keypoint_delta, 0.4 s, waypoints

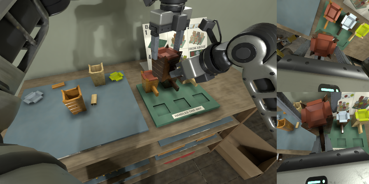R 124 250 339, -37 72 59, 86 2 51, 13. L 91 203 392, 2 100 -3, 86 0 51, 82. Base. Head 26 45. Camera 1338, 0 71 71, 100 0 0

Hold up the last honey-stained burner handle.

R500500499511499508489498495 L499492500509499506492499494
